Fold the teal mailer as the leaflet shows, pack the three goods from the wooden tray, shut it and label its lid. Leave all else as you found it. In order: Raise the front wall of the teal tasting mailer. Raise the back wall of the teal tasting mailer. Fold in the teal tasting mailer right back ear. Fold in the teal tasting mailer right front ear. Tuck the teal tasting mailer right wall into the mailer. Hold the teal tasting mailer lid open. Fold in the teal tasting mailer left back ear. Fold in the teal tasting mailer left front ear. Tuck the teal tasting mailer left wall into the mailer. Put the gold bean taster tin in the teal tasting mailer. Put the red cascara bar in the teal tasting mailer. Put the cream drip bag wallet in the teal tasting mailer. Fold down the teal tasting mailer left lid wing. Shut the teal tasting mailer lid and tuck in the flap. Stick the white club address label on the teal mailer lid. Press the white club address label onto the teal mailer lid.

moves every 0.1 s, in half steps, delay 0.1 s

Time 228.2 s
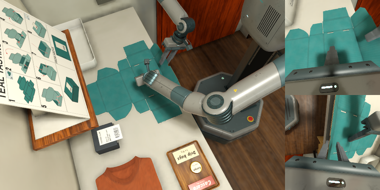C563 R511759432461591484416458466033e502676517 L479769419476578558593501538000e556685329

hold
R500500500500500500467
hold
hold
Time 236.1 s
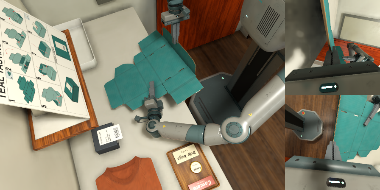C563 R526726441504597474407495464002e515688538 L494747394496515599466407513003e575703313

hold
hold
hold
hold
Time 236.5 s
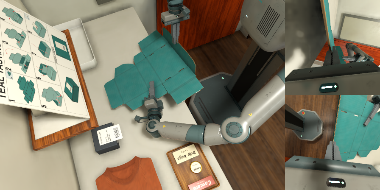C563 R526726441504597474407495464002e516694536 L494747394496515599466407513003e575703313

R503498500500500500540
R503498500500500500540
R503498500500500500530
hold
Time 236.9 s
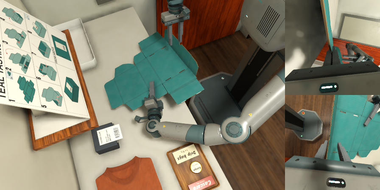C563 R526726441504597474407495464042e516694536 L494747394496515599466407513003e575703314

hold
hold
L500496500499500504500
L497496500495504517500
R493494517496500499500 L490496499491508532500
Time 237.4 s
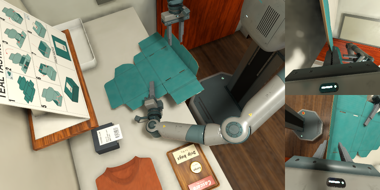C563 R526726441505597474407495464050e516694536 L494747394496516599467407514003e575703314

R472486556491500495500 L483498498488512550500
R451488592481500488500 L474504499483516568500
R435504616468498482500 L469510499481518585500
R424524623456498477500 L466516499481520598500e476498530
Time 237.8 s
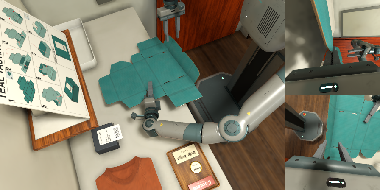C563 R521725450509595469407497464050e522690547 L491747393497522597496403522003e573702315

R416536623449498476500 L463526494480518608500e487506523
R408538614449498479500 L463536491479514615500
R399540600452500482500 L464546487478510619500
R387540571462500485494 L467550487475504619500
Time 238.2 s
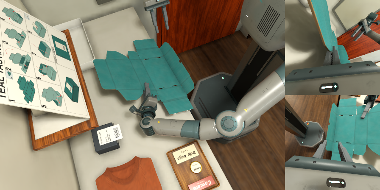C563 R508730469522581446407500463050e543679572 L485751393492528596552419527003e570703319

R373540532474500490500 L472546489468502615500
R362540496486500495493 L481538494464500604500
R353540467 L490528496466500590500
R349540450500498500495 L498518499472500571500
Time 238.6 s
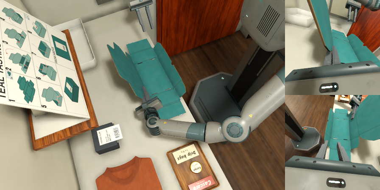C563 R487737475526570434407500463038e542685569 L481758392475533591588468536003e577710317

R348540443 L504510501481500552500
R349542439503498503496 L507506501488500535500
R354550436 L507510501493500520500
R365562432507500504500 L504514501
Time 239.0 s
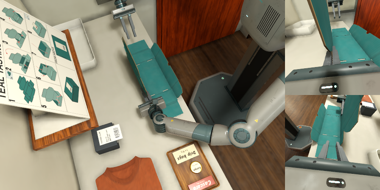C563 R463744468527569433407500463029e526696548 L481760392465535587593497538003e583713313

R385574428512500505500
R406578431513500506500
R438560446
hold
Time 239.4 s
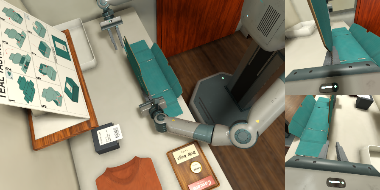C563 R446755459526571435407500463029e511697522 L481760392465535587593500538003e584714313

hold
hold
L503514500
hold
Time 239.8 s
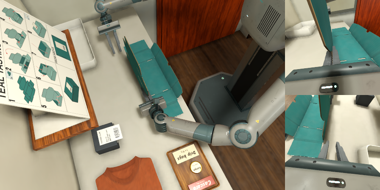C563 R442759455525574437407500463029e508696513 L481760392465535587593500538003e584714313

hold
hold
R501496496
hold
hold
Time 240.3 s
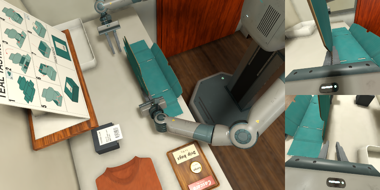C563 R442759455525574437407500463029e508696513 L481760392464535587592500538003e584714313

hold
hold
R514504469501498498500
R525510442503496500500
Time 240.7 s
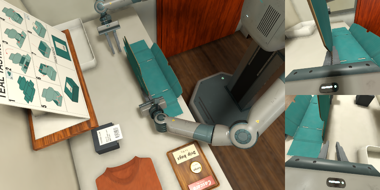C563 R442759455525574437407500463029e508696513 L481760392464535587592500538003e584714313

R535514421501496498500
R539514425498498499515
R542508455494500498500
R549504484493500496529
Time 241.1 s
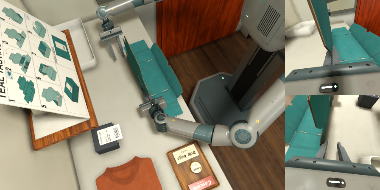C563 R447761444527574438408501461045e509699512 L481760392464535587592500538003e584714313

R558500500488500495500
R572498494483500493514
R579498471472500489500
R577498448467500487500
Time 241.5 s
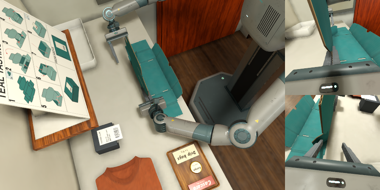C563 R454761443528570434408500461083e514704519 L481760392466535587593500536003e584714313

R562498429465498485500
R540498424467498487488
R523498440477500490500
R515498462487500494460
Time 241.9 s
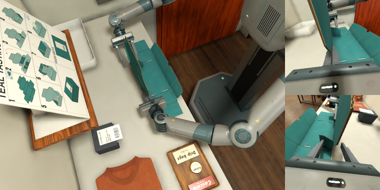C563 R465761433533554422408500461072e519712520 L481760392464535587593500538003e584714313

R509498484494502498460
R504498495498500499460
R503498500500500500468
hold
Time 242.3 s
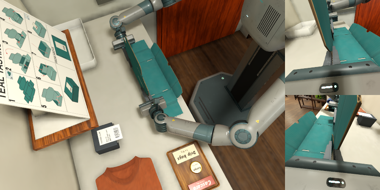C563 R466761430534550420408500461007e520715518 L481760392465535587593500538003e584714313

hold
R501500498500502500518
hold
hold
hold
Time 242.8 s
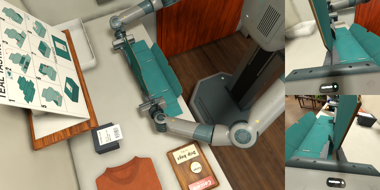C563 R466761430534550420408500461025e520715518 L481760392464535587593500538003e584714313

R500496503500500500510
R496486526
R491476556503500503515
R483468589513500506500
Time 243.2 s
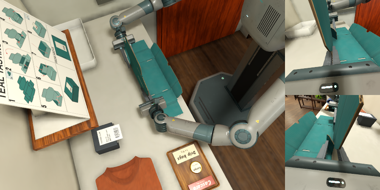C563 R466761430534550420408500461035e520714519 L481760392464535587592500538003e584714313

R485468612523500510519
R507478631528500511500
R539490643525500508515
R569498646519498506500
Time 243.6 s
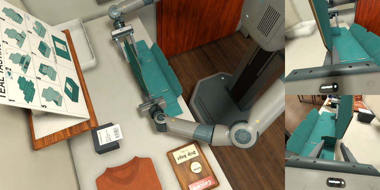C563 R464756446531559425408500461069e521708530 L481760392464535587592500538003e584714313

R590502637512494505500
R614504616504490501500
R632508595497486497500
R647510581494482495500
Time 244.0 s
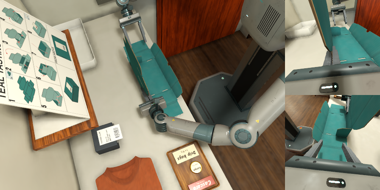C563 R474756466530566431408500460084e532703551 L481760392464535587592500538003e584714313

R654510574490480494500
R658510572490480494500
R653510562490480494500
R624512516491478495500
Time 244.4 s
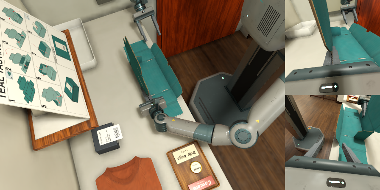C563 R499759481538562432413500451084e546697567 L481760392464535587592500538003e584714313

R587516462495476496500
R547518422
R514516406
R472512414500500500500
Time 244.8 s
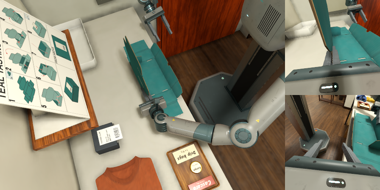C563 R515761480547559435419500442084e551696570 L481760392464535587592500538003e584714313

R437506423500510500500
R420502430500518500500
R427502425500522500500
R452506410498524496500
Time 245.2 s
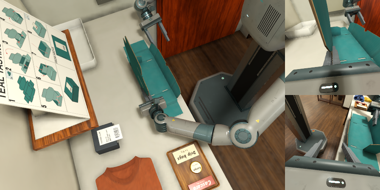C563 R510762469546559434418499443083e545704562 L481760392464535586592500538003e584714313

R479508396495524493500
R502504392492522493500
R517506395490518494491
R514508408490510494500
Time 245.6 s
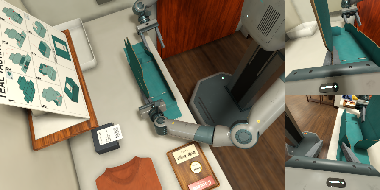C563 R502762458536558427411500455081e544708558 L480760389464534587593502538003e585714312

R504508426491502495460
R499508443495496496460
R503508460497494497462
hold
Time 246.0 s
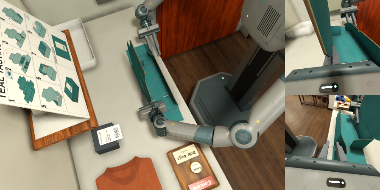C563 R501762448531554422407500463027e544712555 L481761388465535587593502536003e585714312

hold
hold
R501498496497500500525
hold
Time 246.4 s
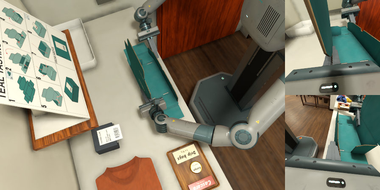C563 R502763444533554423408500461000e543714552 L480761391463537585592502539003e585714312

hold
hold
R497496497500500500511
R481482515
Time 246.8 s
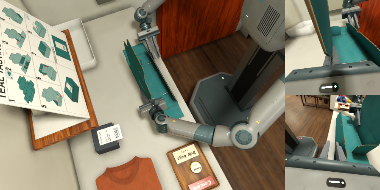C563 R502763445533554422408501461024e543714552 L480761390462536585592502540003e585714312

R460466539502500501516
R439458569506502505500
R432458587513502509500
R445470574515502510500
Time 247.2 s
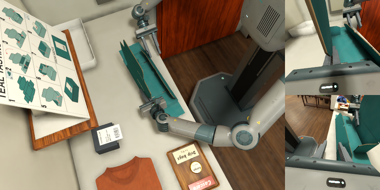C563 R498759449534554423408502460049e541711553 L479761391458535584590502544003e586715312

hold
R486492522
hold
R496498505
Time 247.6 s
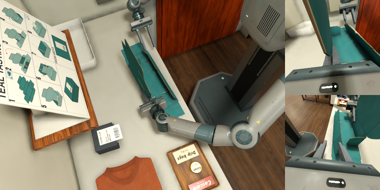C563 R491756458532560427408501460049e539706556 L480761392460535585591501542003e586715312

hold
R500500503
R509502514500492500500
R523508528500482503500
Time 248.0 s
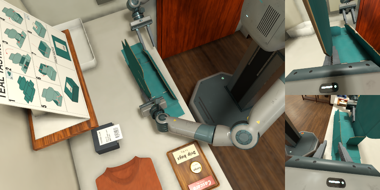C563 R491756459532560427408500460049e539705556 L480761392460535585591501542003e586715312

R541518544503476503500
R559528554505474504511
R572532561506476502500
R578534560506480502530
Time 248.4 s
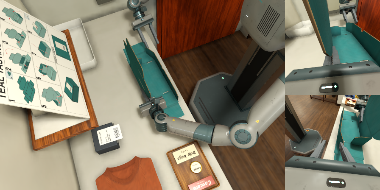C563 R497759465540561432414499449060e540705557 L480761392463536586592501539003e585714313

R570528551506486502500
R555522540506492502500
R534512525
R518504513
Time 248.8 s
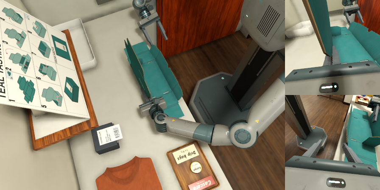C563 R507763473544564437418500443090e545702563 L481761392464535586592501538003e585714313

hold
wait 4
R502500501
hold
hold
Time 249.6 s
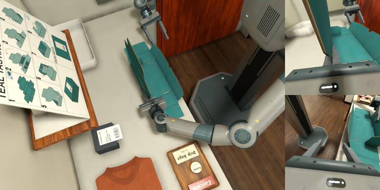C563 R509764474544564437418500443090e546701565 L481761392464535586592501538003e585714313

R503498500
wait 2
R499506486496504499500
R496516475491508495500
R485516468490508494500
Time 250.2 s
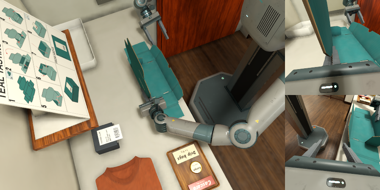C563 R508764474544564437418500443090e546701565 L481761392464535586592501538003e585714313

R477510469491506495500
R467502471
R465496467
R465488458500504500500
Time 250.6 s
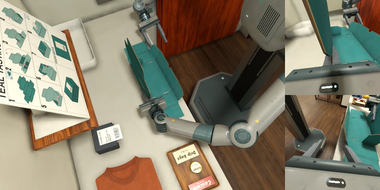C563 R505766470543559432416500446089e545706561 L481761392464535586592501538003e585714313

R467482447500506500500
R475478435497510500500
R487478424496514499500
R502482419494516498500
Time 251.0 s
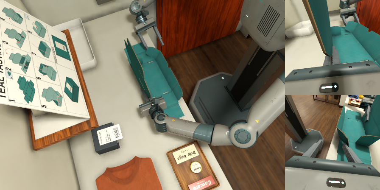C563 R500764462542559431414500448089e541708555 L481761392464536586592501538003e585714313

R514486414494518498500
R530494414493518496500
R539498420490518496500
R535500442
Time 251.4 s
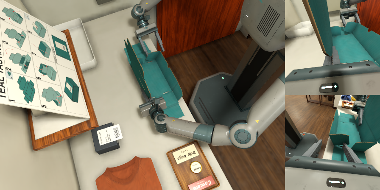C563 R501762450536556426410500456090e542712553 L481761392464535586592501538003e585715313

hold
hold
hold
hold
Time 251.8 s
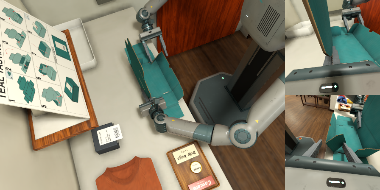C563 R505763443533553422408499461090e544714553 L481761392464535586593501538003e584714313

hold
R497496492500500500476
R492492485500500500460
R490492484500500500460
R494494489500500500460
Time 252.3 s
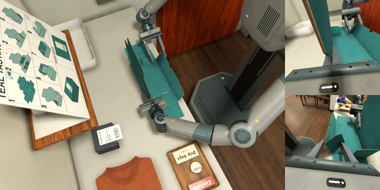C563 R504762442533553422408499461057e544715552 L481761392464535586593501538003e584714313

R498498496500500500490
R501498498500500500490
R501498498500500500471
R501498498
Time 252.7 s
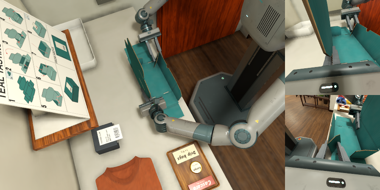C563 R503762441533553422408499461025e543715551 L481761392464535586592501538003e584714313

hold
R507500501501496498518
hold
hold
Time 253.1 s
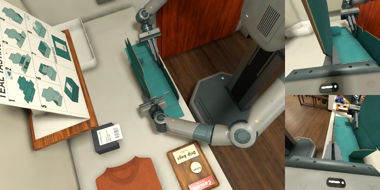C563 R502762440530553421407498463007e543715552 L481761392465535587593500538003e584714313

R503498500501498498497
hold
hold
R499496502500500500512
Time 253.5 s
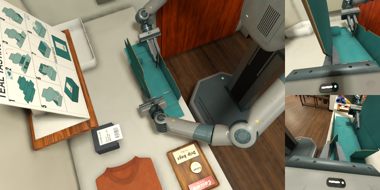C563 R503762441532553422408499462023e543715551 L481761392464535587592500538003e585714313

R480484520
R459470544502500501523
R439462572510500504500
R436464588517500507500
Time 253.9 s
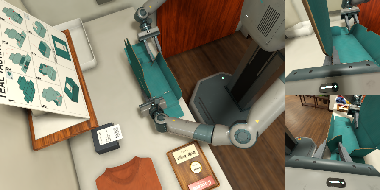C563 R501760443532553422408499462050e542714552 L481761392464535586592500539003e585715313

R452474570516500506500
R474484541
hold
hold
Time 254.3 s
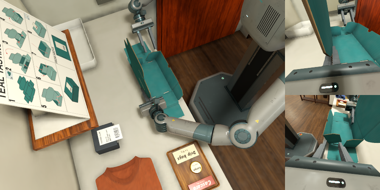C563 R492756454530560426408500462050e539707555 L481761392464535586592500538003e585714313

R500498500
hold
R496498505500500500525
R467496535 L505498497504502501500
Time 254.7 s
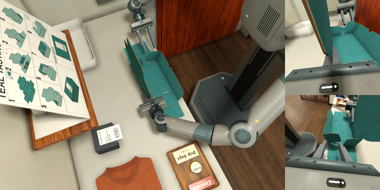C563 R492756455530560426408500462050e539706555 L481761392464535586592500538003e585714313

R432494571502500501536 L505492497509502502500
R404490600 L505486494510502504500
R397490612502500501519 L504480495510500504500
R407500612506498502500 L504474495510500504500
